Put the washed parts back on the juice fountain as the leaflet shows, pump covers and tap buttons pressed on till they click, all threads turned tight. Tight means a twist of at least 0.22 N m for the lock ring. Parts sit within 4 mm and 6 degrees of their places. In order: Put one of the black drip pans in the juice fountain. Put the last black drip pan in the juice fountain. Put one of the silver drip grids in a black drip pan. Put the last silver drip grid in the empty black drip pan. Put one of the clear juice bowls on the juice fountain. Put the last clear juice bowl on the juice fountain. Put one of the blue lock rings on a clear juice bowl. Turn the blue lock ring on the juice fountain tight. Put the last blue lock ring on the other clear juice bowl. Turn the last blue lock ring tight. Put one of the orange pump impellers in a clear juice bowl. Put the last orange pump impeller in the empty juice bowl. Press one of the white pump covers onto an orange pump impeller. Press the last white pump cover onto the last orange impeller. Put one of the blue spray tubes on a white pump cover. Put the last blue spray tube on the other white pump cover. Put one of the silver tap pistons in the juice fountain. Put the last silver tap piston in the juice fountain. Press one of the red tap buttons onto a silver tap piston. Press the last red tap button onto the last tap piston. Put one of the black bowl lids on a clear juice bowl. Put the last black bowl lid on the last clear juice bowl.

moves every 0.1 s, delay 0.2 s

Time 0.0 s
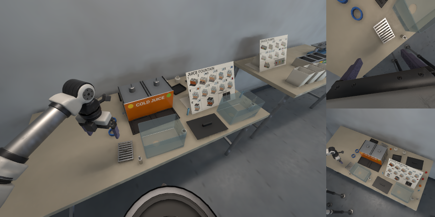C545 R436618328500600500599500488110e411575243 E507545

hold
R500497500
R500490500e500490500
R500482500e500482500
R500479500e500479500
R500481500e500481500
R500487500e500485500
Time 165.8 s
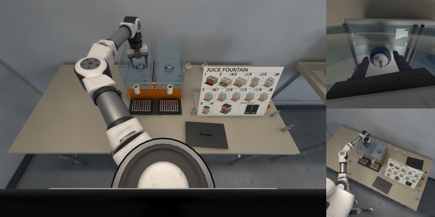C558 R464635407504599491594500535069e447570324 E500558

R500500500500442500500
R500500500500442500500
R500500500500442500500
R500500500500442500500
R500500500500442500500
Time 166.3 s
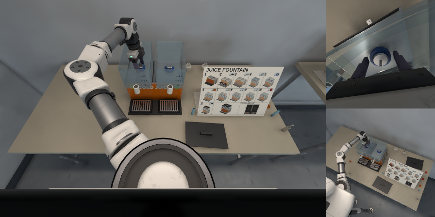C558 R464634407509600499512500599069e442570320 E500558

R499500500500441500500
R499500500500441500500
R500500500501442500500
R500500500501442500500
R500500500500442499500
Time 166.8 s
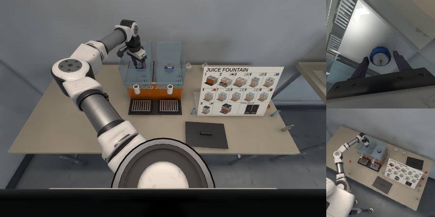C558 R463634407505600508417500555069e438566316 E500558

R500500500500442499500
R500500500500442500500
R500500499500442500500
R500500499500441500500
R500500500500441500500
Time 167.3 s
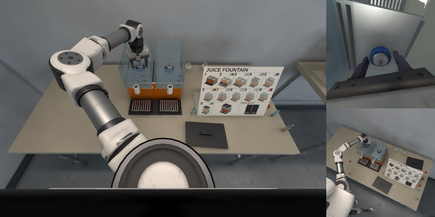C558 R463634407495600509413500451069e440561317 E500558

R501500500500442500500
R500500500500442500500
R500500500500442500500
R500499500500442500500
R500500500500442500500
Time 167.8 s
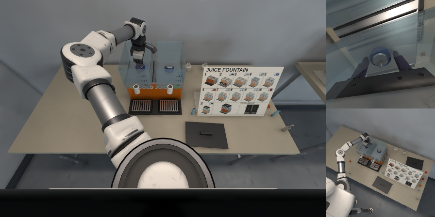C558 R463634407490600500504500400069e446558321 E500558

R500500500500446500460
R500500500500466500460
R500500500500488500460
hold
R501500500500501500460
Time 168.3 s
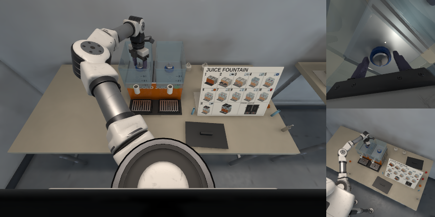C558 R463634407494600493578500438068e450558324 E500558

R501500500500501500490
R500500500500504500490
R500500500500524500490
R500500500500546500500
R500500500500556500500
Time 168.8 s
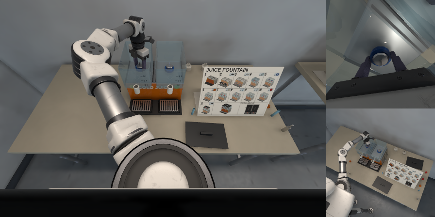C558 R463634407493600493574500432055e450558324 E500558

R500500500500558500500
R500500500500559500500
R500500500500558500500
R500500500500558500500
R500500500500558500500
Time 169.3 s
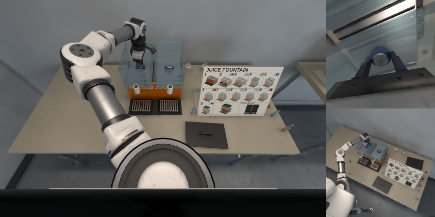C558 R463634407491600502477500403055e445558321 E500558

R500500500500558500500
R500500500500558500500
R500500500500558500500
R500500500500558500500
R500500500500559500500
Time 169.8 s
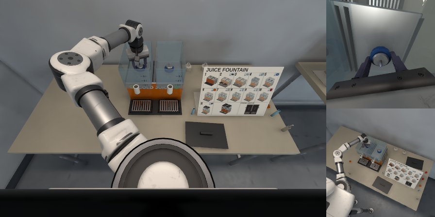C558 R463635407498600509403500476055e440561317 E500558

R500500500500559500500
R500500500500558500500
R500500500500558500500
R500500500500558500500
R500500500500558500500
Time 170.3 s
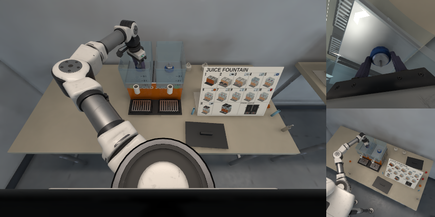C558 R464635407508600506435500576055e438566316 E500558

R500501500500559500500
R500501500500559500500
R500501500500558500500
R500500500500558500500
R500501500500558500500
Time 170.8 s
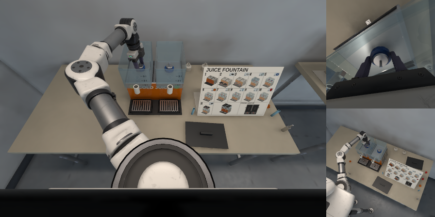C558 R464635407509600496538500592055e442570320 E500558

R500501500500558500500
R500501500500559500500
R500501500500555500500
R500500500500534500500
hold
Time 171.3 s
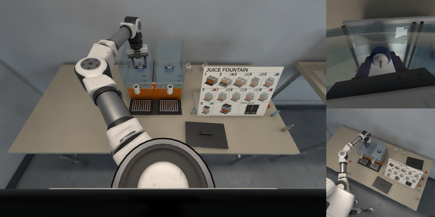C558 R463635407501600490600500508055e447571324 E500558

hold
R500500500500500500500
R501500500500500500514
hold
hold
R500500500
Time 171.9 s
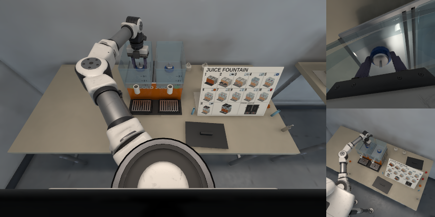C558 R464635407499600490599500489056e448570324 E500558

R500500500500496500500
R500500500500476500500
R500500501500454500500
R499500501500444500500
R499500500500442500500
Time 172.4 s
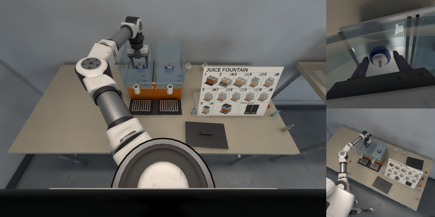C558 R464635407501600490599500514069e448571324 E500558

R500500500500442500500
R500500500500442500500
R500500500500442500500
R499500500500441500500
R500500500501441500500
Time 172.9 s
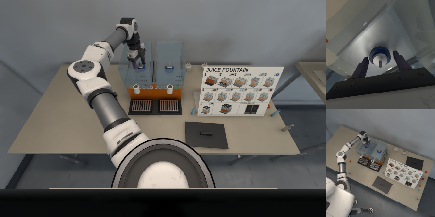C558 R464635407509600496533501594069e444571321 E500558

R500500500501442500500
R500500500500442500500
R499500500500442499500
R499500500500442499500
R500500500500442500500
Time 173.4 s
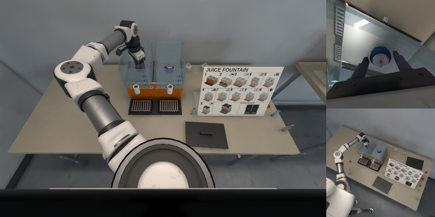C558 R464635407507600507431500572069e438568317 E500558

R501500500500442500500
R500500500500441500500
R499500499500441500500
R500500500500442500500
R501500500500442500500
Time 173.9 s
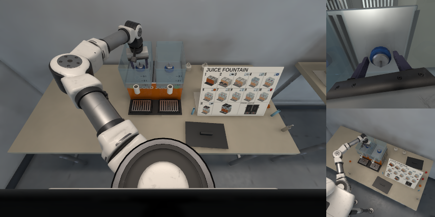C558 R463635407497600509404500471069e439563316 E500558

R500500500500442500500
R500499500500442500500
R500500499500442500500
R501500500500442500500
R500500500500442500500
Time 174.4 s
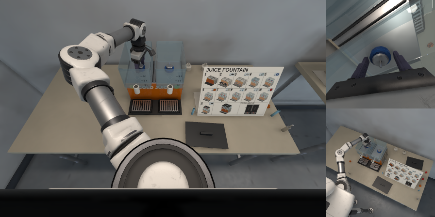C558 R463635407490600502482500402069e444559320 E500558

R500500500500442500500
R500500500500446500460
R500500500500466500460
R500500500500488500460
hold
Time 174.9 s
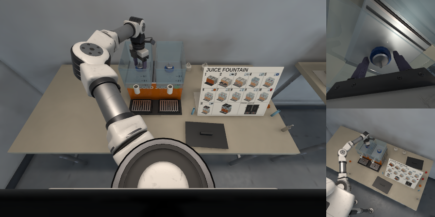C558 R463635407494600493575500434069e450559324 E500558

hold
R500500500500500500460
R500500500500504500490
R500500500500525500490
R500500500500546500490
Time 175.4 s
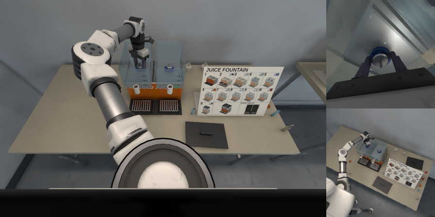C558 R463635407494600493578500437056e450559324 E500558

R500500500500556500500
R500500500500558500500
R500501500500558500500
R500501500500558500500
R500501500500558500500
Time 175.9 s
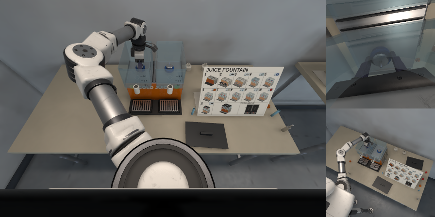C558 R463635407490600500499500400056e447559322 E500558

R500501500500558500500
R500501500500558500500
R500501500500558500500
R500501500500559500500
R500501500500559500500
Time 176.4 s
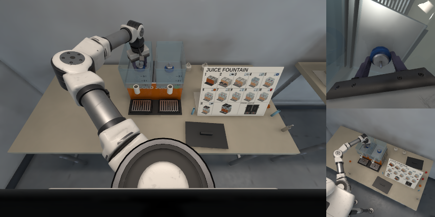C558 R463635407496600509410500456056e440561317 E500558

R500501500500558500500
R500501500500558500500
R500501500500558500500
R500501501500558500500
R500501501500558500500
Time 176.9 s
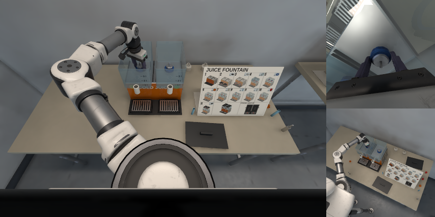C558 R463635407506600508420500560056e438566316 E500558

R500501500500558500500
R500501500500559500500
R500501500500559500500
R500501500500558500500
R500501500500558500500
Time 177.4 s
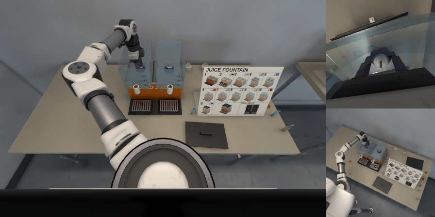C558 R463636407510599498517500598056e441570319 E500558

R500501500500558500500
R500501500500558500500
R500501500500559500500
R500501500500555500500
R500500500500534500500
